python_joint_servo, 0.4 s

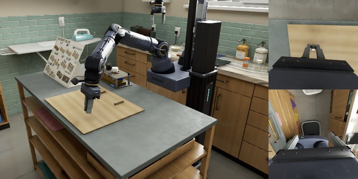R joints -41 10 -4 90 -15 92 39, 347 -79 366, 0 0 -100, 0 -100 0, 110. L joints 82 51 -56 55 61 65 -43, -72 810 56, 2 21 -98, 100 -7 0, 21. Torso joints 562. Base. Camera -948 1272 563, 70 -60 -38, -65 -76 1
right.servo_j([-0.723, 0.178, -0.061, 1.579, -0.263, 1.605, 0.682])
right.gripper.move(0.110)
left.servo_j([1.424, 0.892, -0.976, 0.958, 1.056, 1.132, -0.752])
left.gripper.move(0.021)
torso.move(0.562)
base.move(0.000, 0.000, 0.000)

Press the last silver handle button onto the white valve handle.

right.servo_j([-0.724, 0.179, -0.061, 1.578, -0.263, 1.606, 0.682])
left.servo_j([1.010, 0.622, -1.093, 1.504, 0.944, 0.925, -0.818])
left.gripper.move(0.011)
